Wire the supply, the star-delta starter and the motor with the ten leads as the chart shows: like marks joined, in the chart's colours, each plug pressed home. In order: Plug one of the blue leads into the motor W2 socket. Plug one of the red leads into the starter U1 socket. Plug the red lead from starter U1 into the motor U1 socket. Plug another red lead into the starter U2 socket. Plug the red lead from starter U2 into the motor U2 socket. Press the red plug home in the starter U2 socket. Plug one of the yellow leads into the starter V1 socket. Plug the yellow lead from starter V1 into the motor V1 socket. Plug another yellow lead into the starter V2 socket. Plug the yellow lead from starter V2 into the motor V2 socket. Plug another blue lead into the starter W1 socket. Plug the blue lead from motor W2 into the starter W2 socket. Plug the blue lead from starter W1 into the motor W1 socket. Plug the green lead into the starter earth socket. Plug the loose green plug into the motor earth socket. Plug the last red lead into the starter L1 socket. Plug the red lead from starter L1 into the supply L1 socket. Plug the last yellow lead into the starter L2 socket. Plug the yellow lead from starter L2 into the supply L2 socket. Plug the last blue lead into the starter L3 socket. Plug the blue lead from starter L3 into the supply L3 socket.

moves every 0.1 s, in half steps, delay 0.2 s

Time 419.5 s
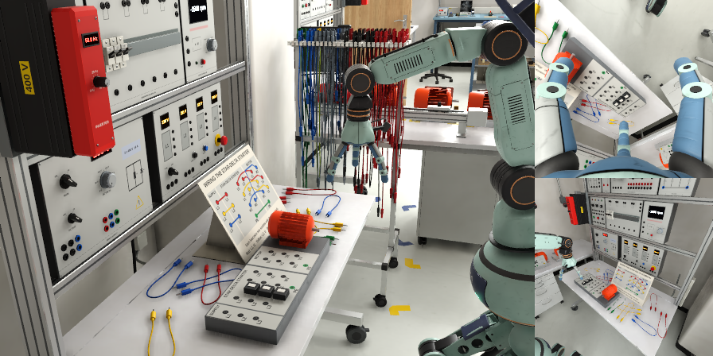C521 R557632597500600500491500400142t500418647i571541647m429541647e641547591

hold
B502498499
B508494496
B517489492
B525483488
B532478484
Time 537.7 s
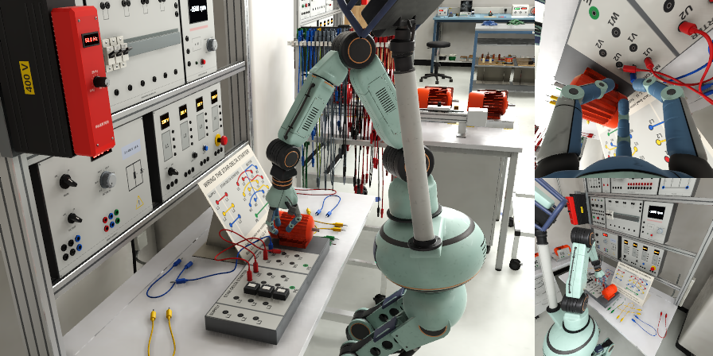C521 R505679624493599515405489529033t500475647i521512647m479512646e563553636

R464418466482566518500
R442434478483566514500
R425452492485568510500
R417470505486570506500
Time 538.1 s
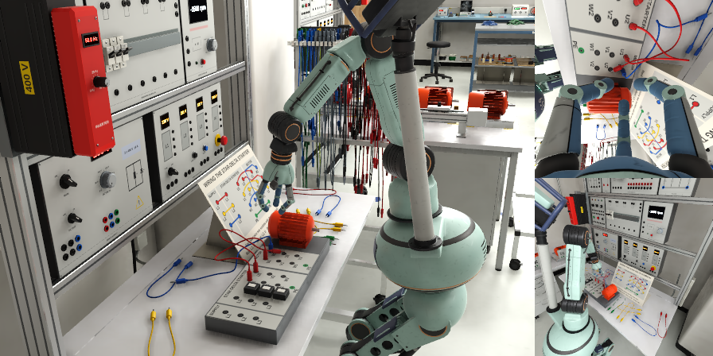C521 R500663617485599509429484568034t500475647i521512647m478512647e572549639

R413486512484570504500
R414504514485568500500
R421528514487568494500
R430550512488568490500
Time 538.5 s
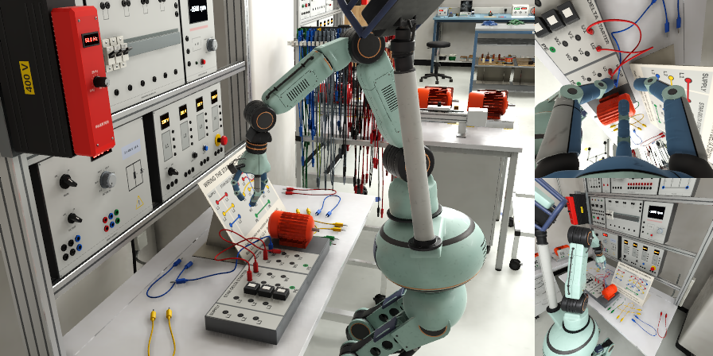C521 R479657618487599505481493598034t500475647i522512647m478512647e560554637

R440570511489568486500
R455576510492560485500
R475562505496536493500
R491542502499514498500
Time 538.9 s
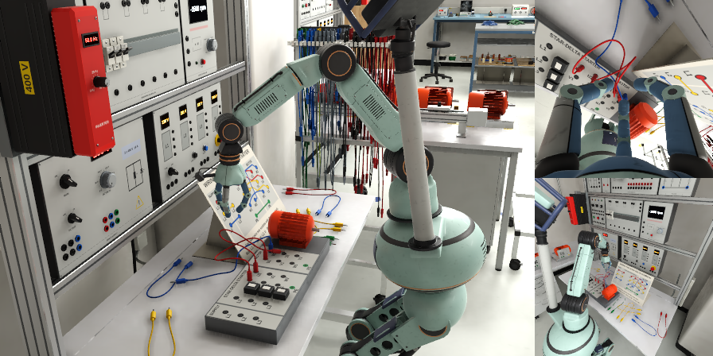C521 R467669620498600501525499597034t500475647i522512647m478512647e545563635

R499518502
R499506502
hold
hold
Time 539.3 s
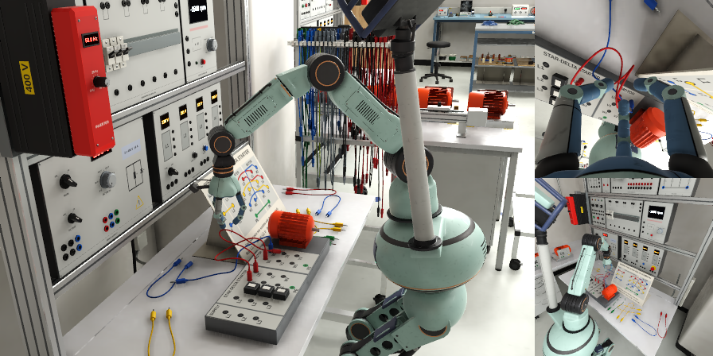C521 R465676621501600500536500593034t500475647i522512647m478512647e538570635

hold
R501522504
R502542509
R502548507
R501542502
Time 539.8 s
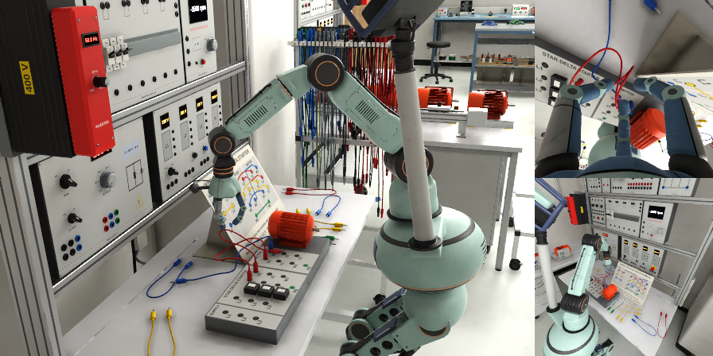C521 R465678621500600500536500593034t500475647i522512647m478513647e537570635

R500526500
hold
hold
hold
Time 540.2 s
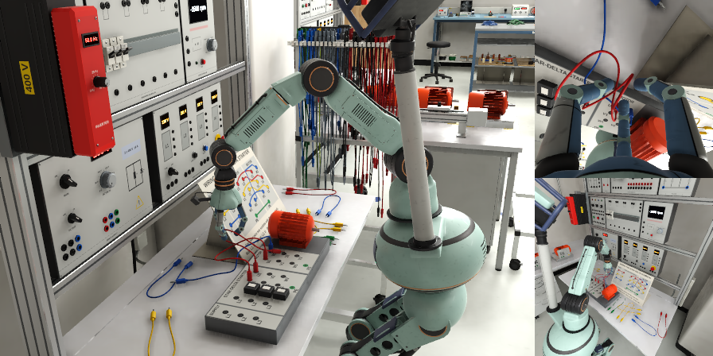C521 R465687622500600500536500593034t500475647i522512647m478513647e534573635

Rt500505500i495497500m504498500
hold
Rt500505500i495497500m504497500
Rt500505500i495497500m504497500
Rt500505500i495497500m504497500
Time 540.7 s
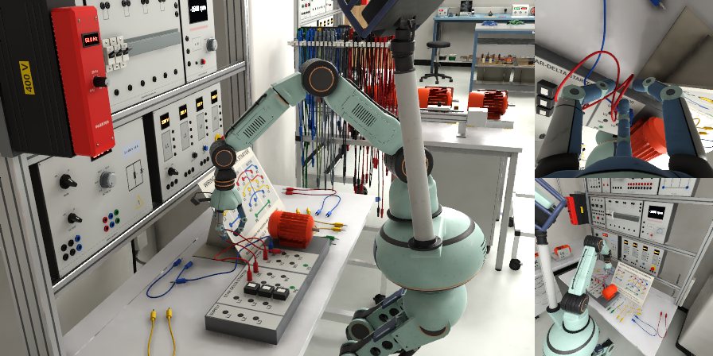C521 R465687622500600500536500593026t500479647i518510647m481511647e534573635

Rt500505500i495497500m505498500
Rt500505500i495497500m505498500
Rt500505500i495497500m505498500
Rt500505500i495497500m505497500
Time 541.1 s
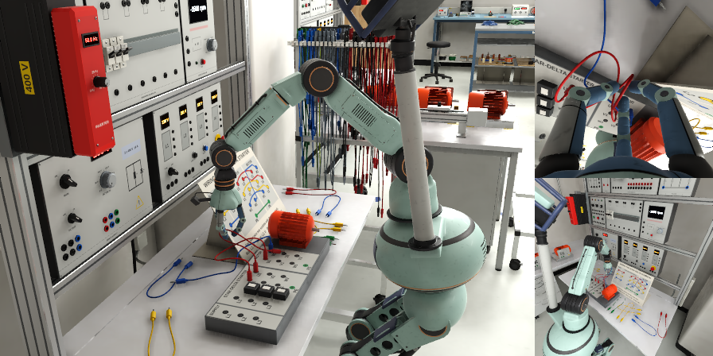C521 R465687622500600500536500593016t500484647i513508647m485508647e534573635

Rt500505500i494497500m505497500
Rt500505500i494497499m505497500
Rt500505500m505497500
R502490499500496500500t500502499i496498498m503498499
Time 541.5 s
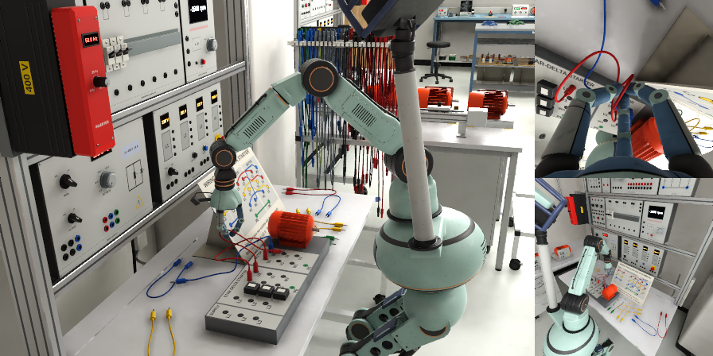C521 R465687622500600500536500593002t500491647i507504648m491505647e534573635

R504472495500488500500t500505497i493495496m506496496
R504458493500474500500t500506497i490494495m508495495
R505454491500460500500t500510495i487492492m512493493
R507456492500446500500t500510495i486492491m513493492
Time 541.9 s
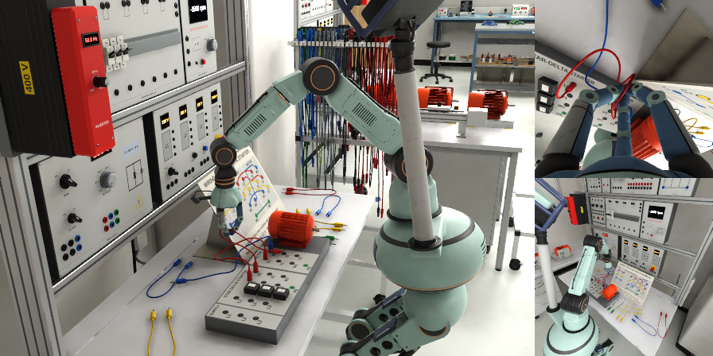C521 R466684621500600500532500595000t500492647i506504648m493504647e535572635

R505456491500432500500
R505458489500422500500
R503456488500412500500m512494493
R503456488501408498500
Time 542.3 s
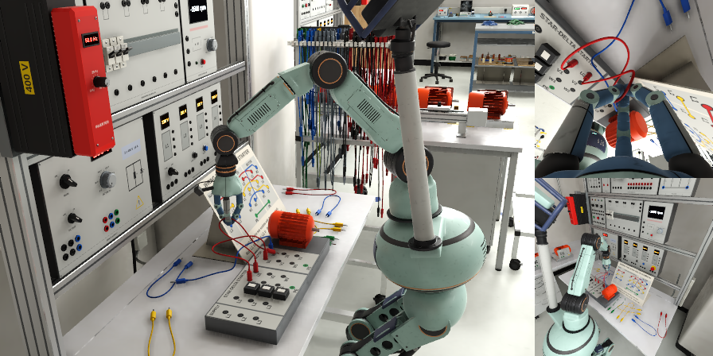C521 R467673619500600500484500599000t500493647i505503647m494503647e541567635

R502456486501404498500
R501458484500400500500
R501458482500396500500
R499460481500400500500
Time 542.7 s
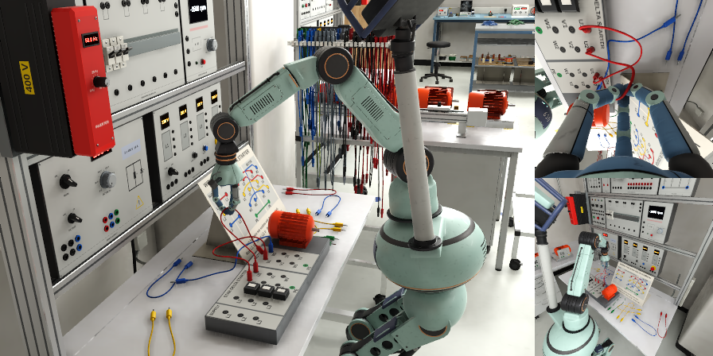C521 R468665617500600500430500571000t500493647i505503647m494503647e544565634

R494462479501404498500
R486464477501410498500
R480468475500418500500
R476474474500428500500
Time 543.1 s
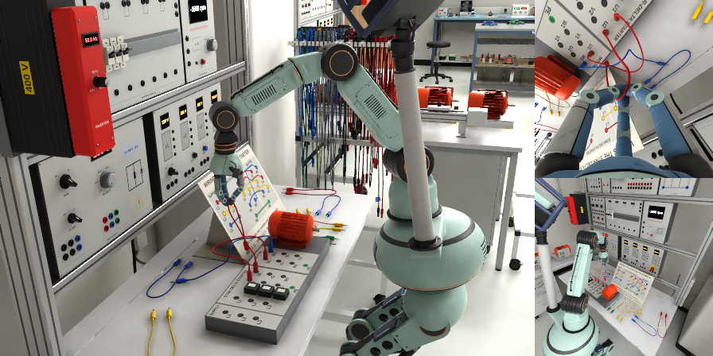C521 R467656612500600500400500503000t500493647i505503647m493503647e546563633

R471476472500438500500
R466478473500454500500
R464480475500468500500
R470482481499482502500
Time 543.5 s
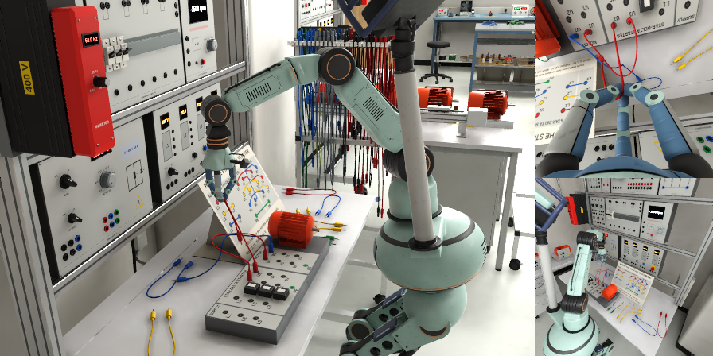C521 R463650607500600501414500450000t500492648i505502647m493502647e543566630

R484484491
R492486498
Ri486495492
Rt500514493
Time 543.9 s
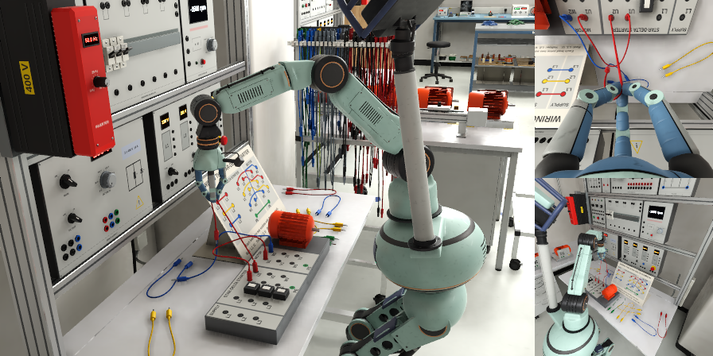C521 R458649602500600501423501436000t500490649i505500647m494500646e539570627

hold
hold
hold
hold
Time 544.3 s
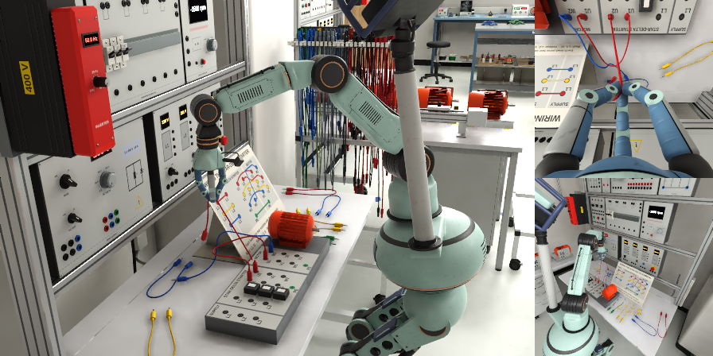C521 R457649602500600501423500436000t500489649i505500647m494500646e539570627

hold
hold
hold
hold
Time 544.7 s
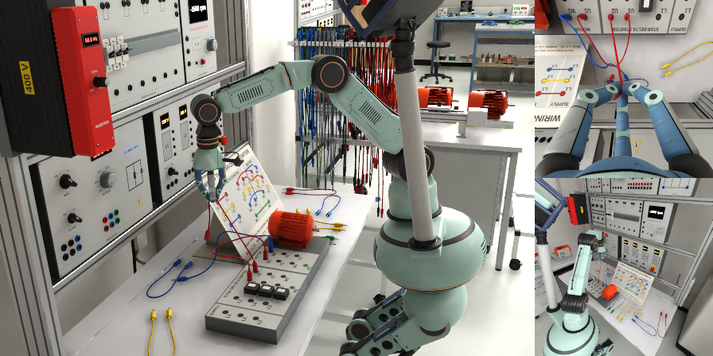C521 R457649602500600501423500436000t500489649i505500647m494500646e539570627

hold
hold
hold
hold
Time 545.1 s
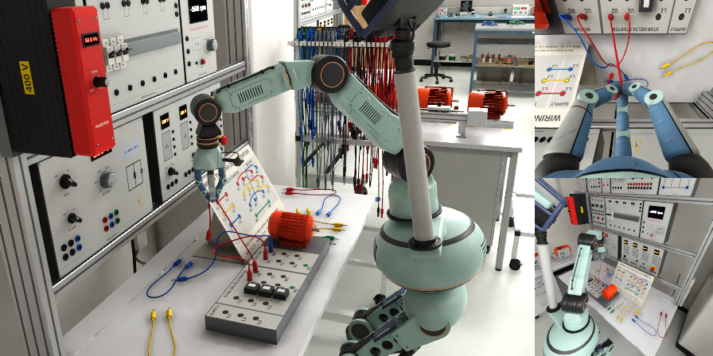C521 R457649602500600501423500436000t500489649i505500647m494500646e539570627

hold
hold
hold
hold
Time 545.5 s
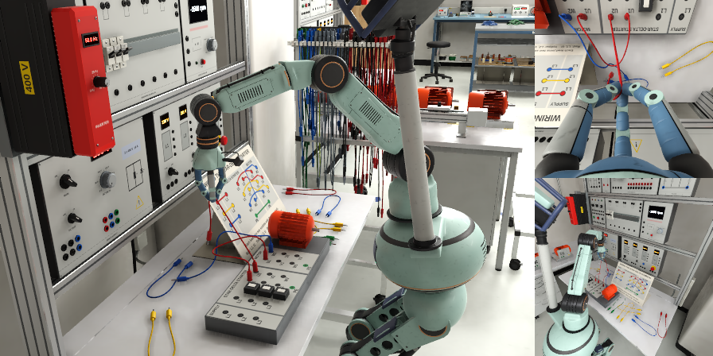C521 R457649602500600501423500436000t500489649i505500647m494500646e539570627

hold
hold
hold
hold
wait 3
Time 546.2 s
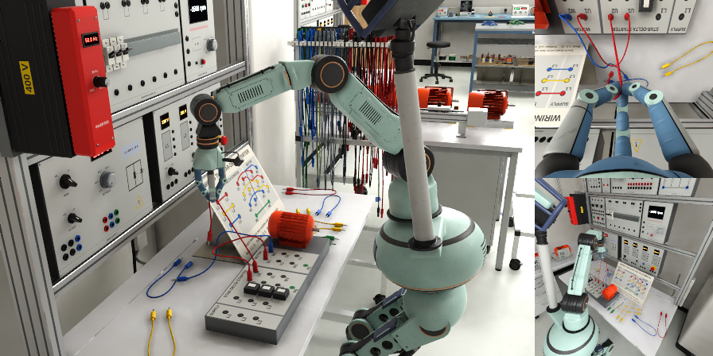C521 R457649602500600501423500436000t500489649i505500647m494500646e539570627

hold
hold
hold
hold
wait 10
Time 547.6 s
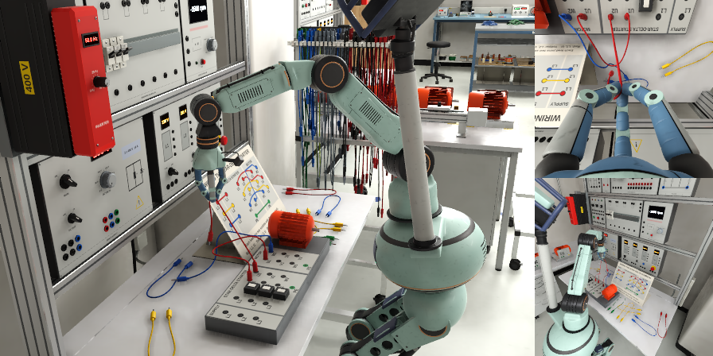C521 R457649602500600501423500436000t500489649i505500647m494500646e539570627

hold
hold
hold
R495502490498496499500
R489514480498488499500
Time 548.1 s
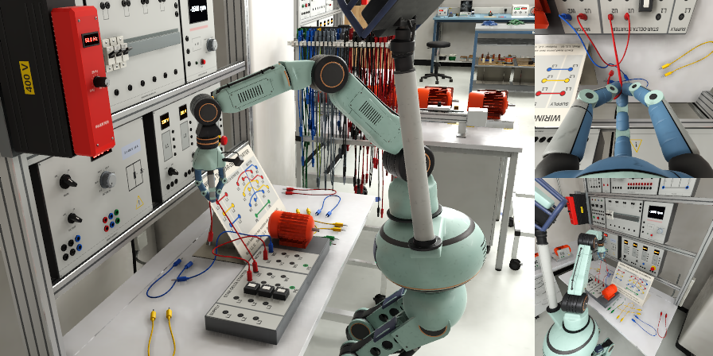C521 R457649602500600501423500436000t500489649i505500647m494500646e539570627

R488522478500476500500
R488526478500466500500i486494492
R487528480500458500500
R487532481500452500500
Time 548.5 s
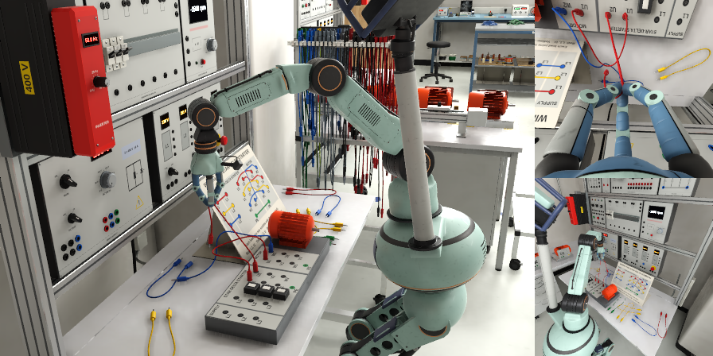C521 R456652599500600500430500428000t500491648i505501647m494501646e536572626

R486532485500448500500
R485532487500444500500
R483532487499446502500
R485534487499450502500
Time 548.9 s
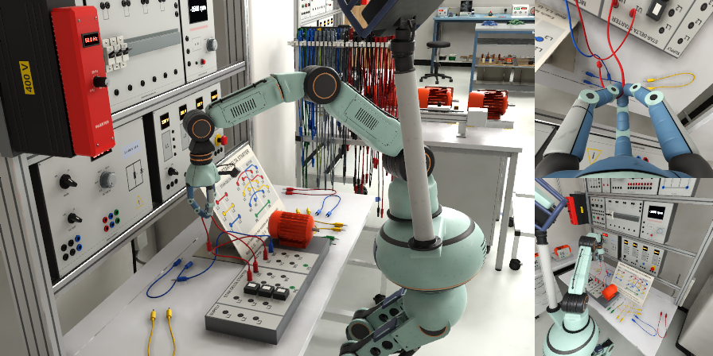C521 R453658595501600500460500408000t500492648i505502647m494501646e532577623

R488536492500454500500
R489534495500462500500
R492536498500472500500
R494536498499482502500
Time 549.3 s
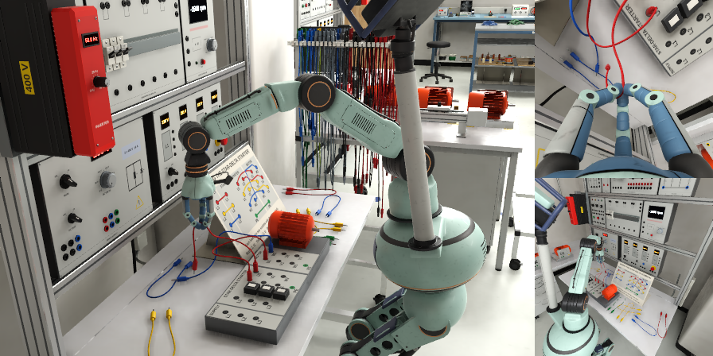C521 R449667592500600500501500400000t500492648i505502647m494501646e528583620

R500538500499492502500
R503538503
R507536504
R512534503
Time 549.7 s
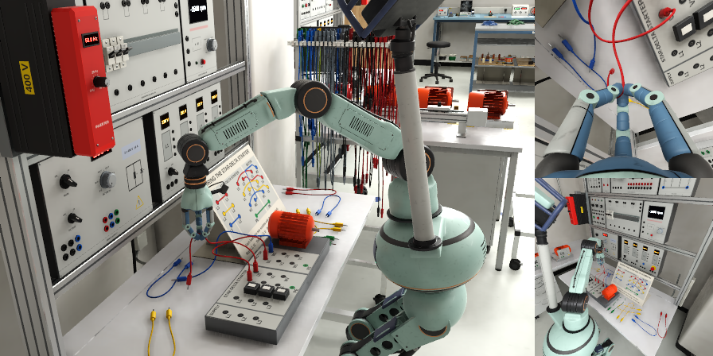C521 R449675592500600500513500401000t500492648i505502647m494501646e526586620

R513534504
R513534504
R515532505
R517530505
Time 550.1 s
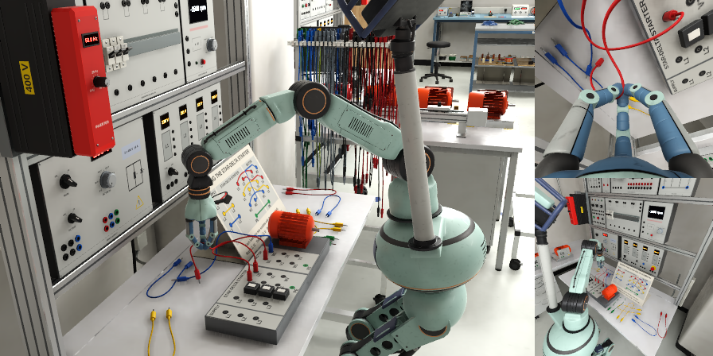C521 R451682593500600500513500401000t500492648i505502647m494501647e526586620

R512518503
R504506501
hold
hold
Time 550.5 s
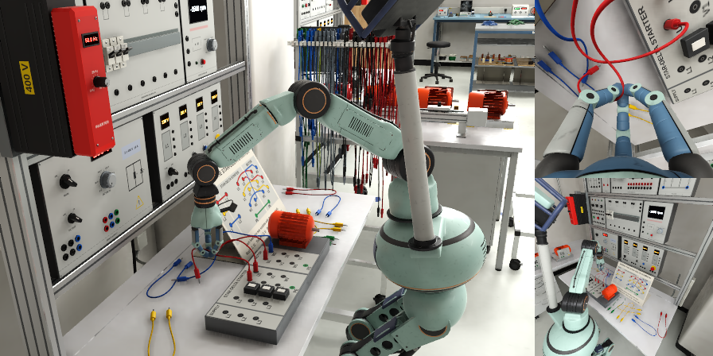C521 R454688594500600500513500401000t500492648i505502647m493502647e526585621

hold
hold
hold
R496482499
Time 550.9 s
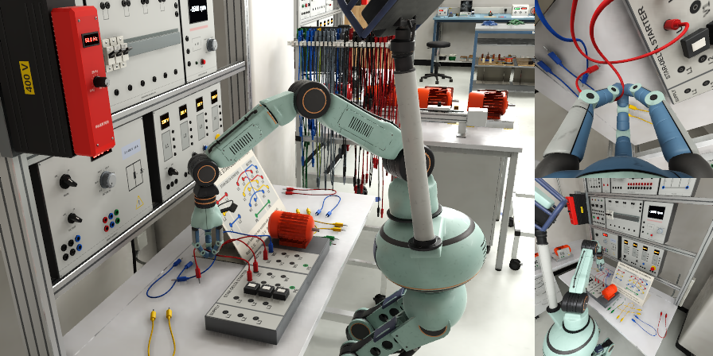C521 R454688594500600500513500401000t500492648i505502647m493502647e526585621

R495466496
R495458494
R493460494
R490462491
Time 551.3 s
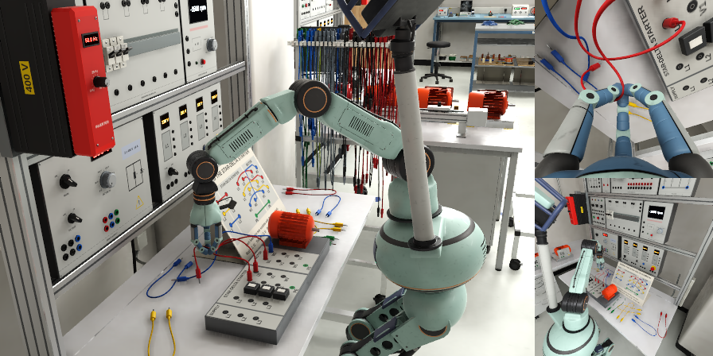C521 R453683593500600500513500401000t500492648i505502647m493502647e527584621

R488466486
R483472480
R478480475
R473488471
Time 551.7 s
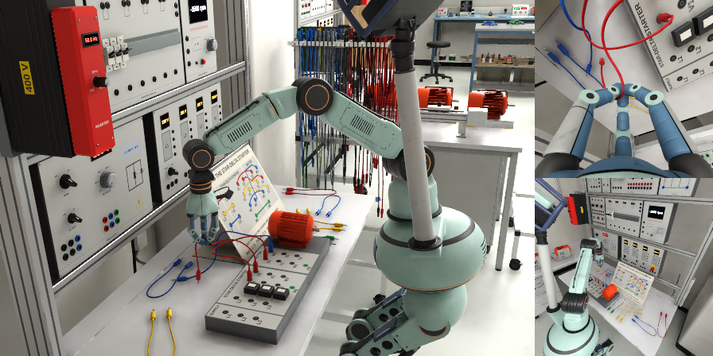C521 R451676591500600500513500401000t500492648i505502647m493502647e528583620

R471494471
R473498471
R475500472
R481506480500500500500
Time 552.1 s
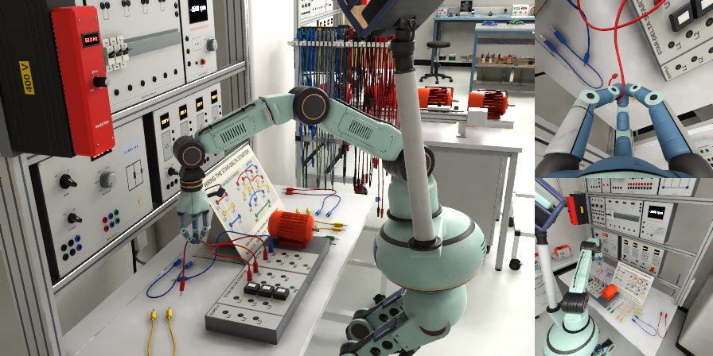C521 R446673585500600500512500401000t500492647i504503647m493502647e524590616

R490512491
R496508499
R498502499
R498508499
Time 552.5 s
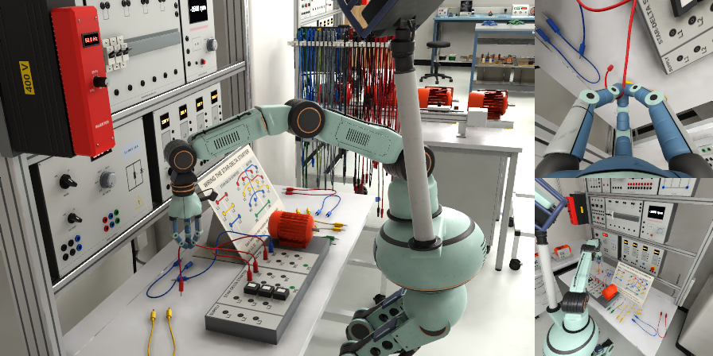C521 R442674581500600500513500401000t500492647i504503647m493502647e521597613

R500516500
R499514502
hold
R500500500
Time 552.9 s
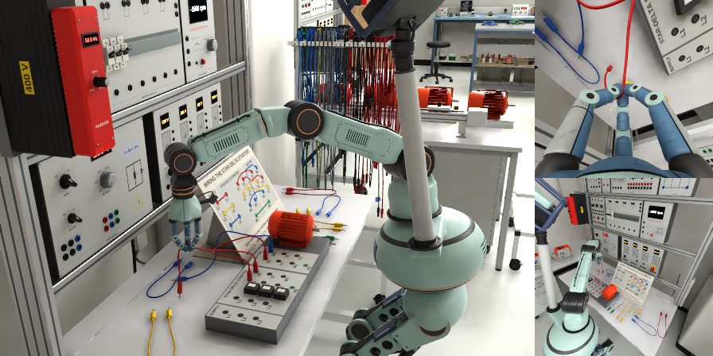C521 R442676581500600500513500401000t500492647i504503647m493502647e521598613

hold
hold
R508506502
R517514507
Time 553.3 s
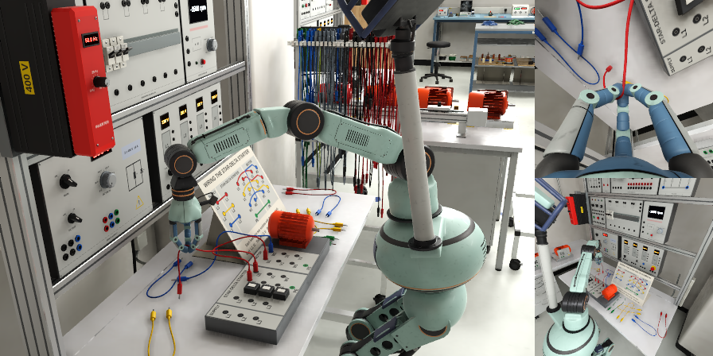C521 R442677581500600500513500401000t500492647i504503647m493502647e521598613

R530518511
R542522514
R553526520
R556530523
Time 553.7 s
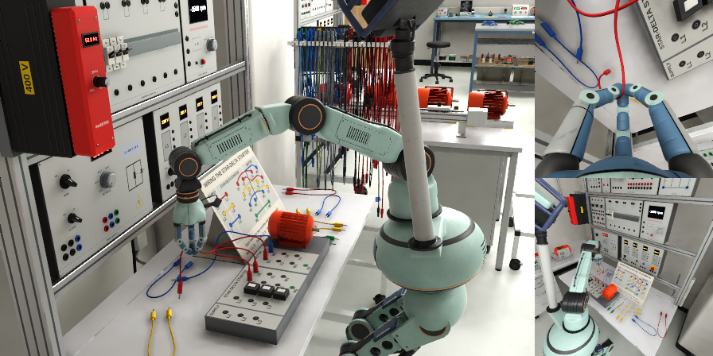C521 R445679582500600500513500401000t500492647i504503647m493502647e523594614

R553532524
R543530523
R530526517
R518522510
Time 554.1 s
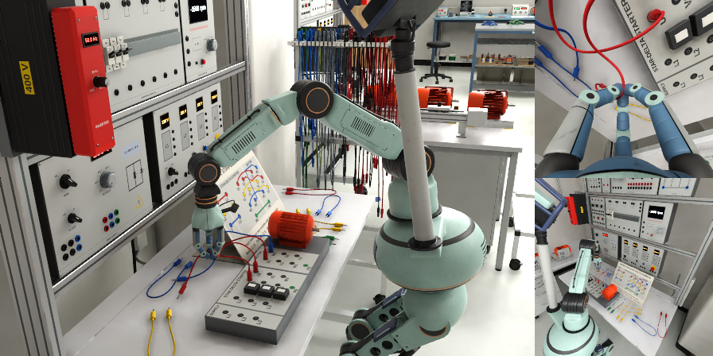C521 R457686587500600500513500401000t500492647i504503647m493502647e528584618

R509514505
hold
hold
hold
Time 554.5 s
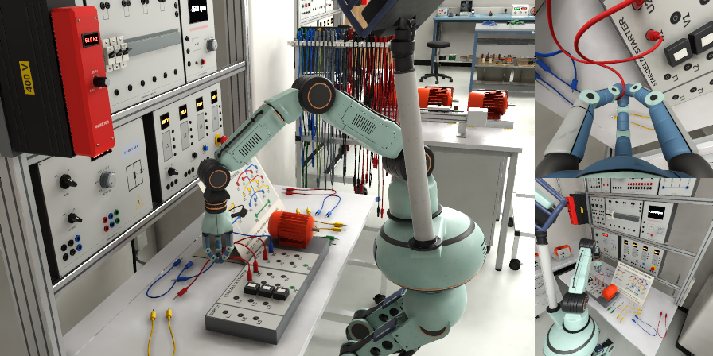C521 R461691590500600500513500401000t500493647i504503647m494502647e529582619

Rt500510495i488492492m512495493
Rt500502497i496497495m504499496
Rt500491499i508504498m493506499
Rt500485499i515508499m487509500
Rt500485500i515509500
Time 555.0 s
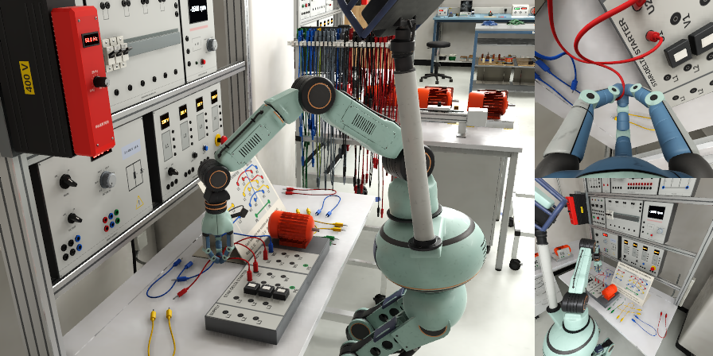C521 R461691590500600500513500401000t500492647i505503647m493502646e529582619

Rt500491500i511506501
Ri505503501
hold
R500494500
